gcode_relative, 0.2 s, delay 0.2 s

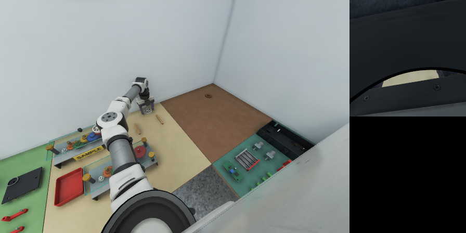R 910 -133 14, 0 1 -100, 16 -99 -1, 74. Base. Camera 243 -35 594, 64 -31 -71, -43 -90 0

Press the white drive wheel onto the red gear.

G91 G1 X0.0 Y0.0 Z0.0 A0.0 B0.0 C0.0 S46.3
